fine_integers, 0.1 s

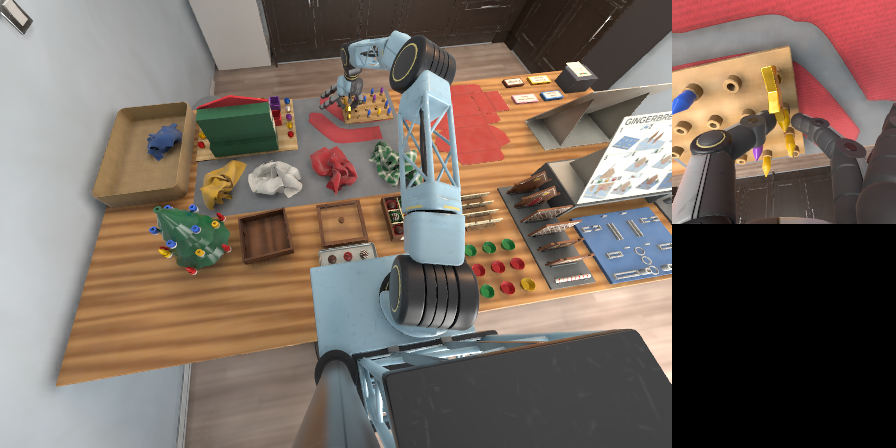R 1014 -22 832, 21 1 -98, 23 97 6, 16, tips 0 -21 176, 30 122 160, 0 19 178, -30 122 159. Base. Camera 1 194 1655, 43 -7 -90, -15 -99 0
101357,-2157,83179,3517,29063,519,1649,0,-2121,17579,3034,12186,15958,0,1858,17813,-3034,12203,15943,0,0,0

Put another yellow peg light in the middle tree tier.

101394,-2212,82926,3517,29043,519,1341,0,-1872,17576,3034,12487,15676,0,1622,17718,-3034,12482,15673,1,1,0
